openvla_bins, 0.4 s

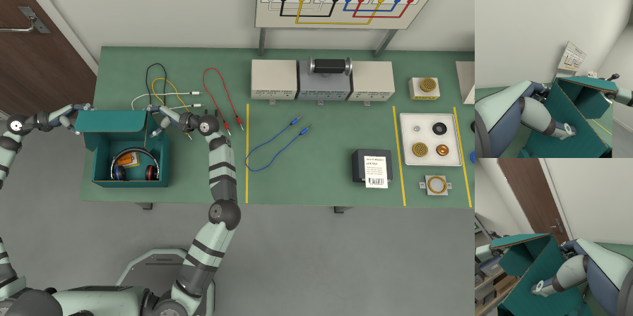R -286 -107 1092, -87 46 16, -42 -88 21, 69, tips 13 0 105, 18 80 106, 3 82 105, -11 79 102. L -473 -110 1091, 88 45 16, -42 89 -19, 68, tips 13 0 105, 17 -80 106, 3 -81 105, -10 -80 102. Base. Camera 1260, 0 -27 -96

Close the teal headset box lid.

130 156 130 177 128 127 196 128 128 128 128 128 128 128 128 128 128 127 128 127 157 129 177 129 128 108 128 129 127 128 132 127 128 133 128 128 134 128 128 128 128
